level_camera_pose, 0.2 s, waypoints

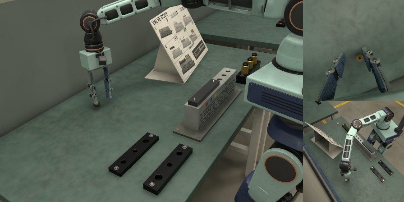R -217 523 942, 0 100 -5, -74 -3 -67, 48. Base. Camera 1410, -3 51 86, 100 5 0
R446631486500600495426497433048 B500500500

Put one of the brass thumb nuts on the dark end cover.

R441632487499600501430500428048
